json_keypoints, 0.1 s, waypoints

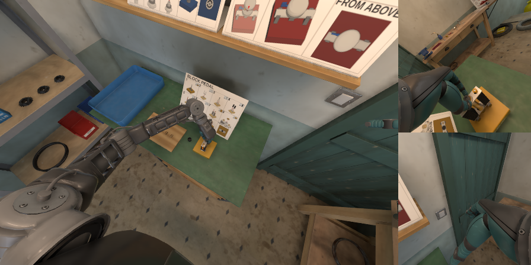R 539 -258 612, 49 29 -82, 50 -87 0, 96, tips 15 -12 123, 21 106 124, 4 106 125, -13 107 122. L 492 149 143, 0 1 -100, 27 96 1, 6, tips 17 -32 123, 17 -60 124, 7 -45 63, -10 -44 55. Base. Head 31 64. Camera 213 32 846, 38 22 -90, 51 -86 0
{"right": {"points": [480.1, -292.5, 710.8, 510.1, -207.7, 612.5, 568.3, -308.1, 612.1], "thumb": [14.9, -12.0, 123.1], "index": [21.1, 105.7, 124.2], "middle": [3.9, 106.3, 125.3], "ring": [-12.5, 106.7, 121.6]}, "left": {"points": [491.5, 148.7, 262.8, 495.6, 161.8, 142.9, 488.6, 137.0, 142.7], "thumb": [16.8, -32.1, 123.5], "index": [16.6, -60.4, 124.5], "middle": [6.5, -45.2, 62.8], "ring": [-10.1, -43.5, 55.4]}, "base": [0.0, 0.0, 0.000], "head": [0.533, 1.115]}

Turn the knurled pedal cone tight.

{"right": {"points": [480.3, -292.6, 711.0, 509.8, -207.9, 612.3, 568.5, -308.0, 612.2]}, "left": {"points": [491.0, 149.2, 263.2, 491.3, 161.6, 143.3, 491.5, 138.1, 143.2], "thumb": [17.1, -33.4, 123.2], "index": [16.6, -60.0, 124.4], "ring": [-10.1, -43.6, 55.4]}}
